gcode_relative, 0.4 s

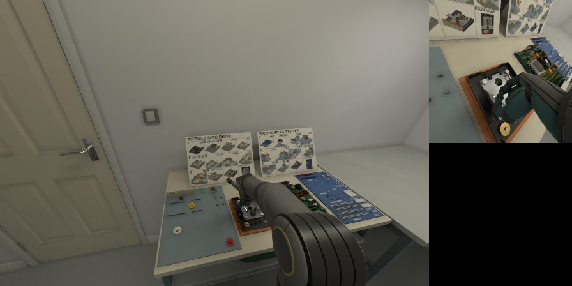R 457 -71 61, 6 32 -94, 40 -87 -28, 0, tips 15 33 91, 17 44 92, 5 32 58. Base. Camera 29 142 629, 87 -16 -46, -18 -98 0

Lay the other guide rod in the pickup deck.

G91 G1 X10.9 Y-16.2 Z-16.6 A1.1 B-0.5 C-18.9 S0.0
